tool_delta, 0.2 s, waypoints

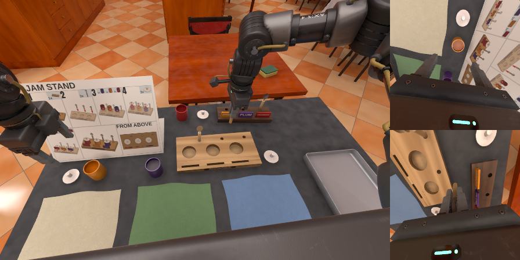R 145 455 429, 0 100 1, -7 -1 100, 11. L -359 374 224, 0 100 1, -10 -1 100, 80. Base. Head -7 53. Camera 585, 0 80 61, 100 0 0

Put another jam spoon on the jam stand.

R525469503501500498497 L500500500 B500500500
